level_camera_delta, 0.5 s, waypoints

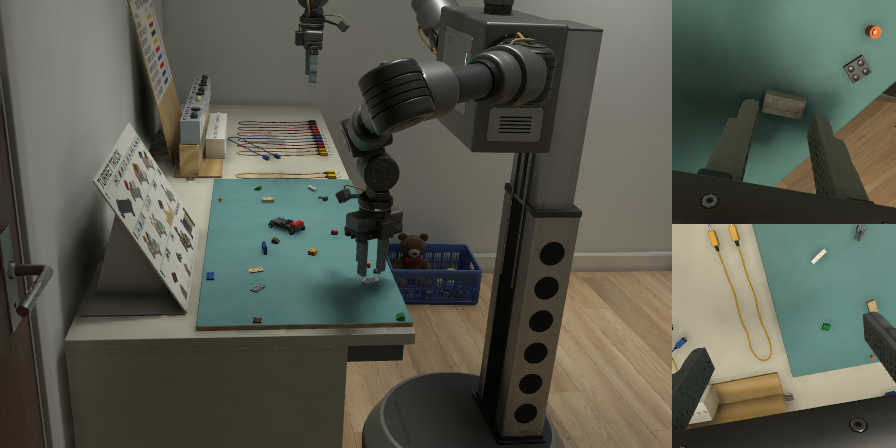R -54 344 1995, 0 100 0, 12 0 -99, 110. L 99 617 1347, 1 100 0, 83 -1 56, 37. Base. Camera 668, 2 36 93, 100 -4 0

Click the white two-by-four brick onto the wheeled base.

R500500500 L500528500
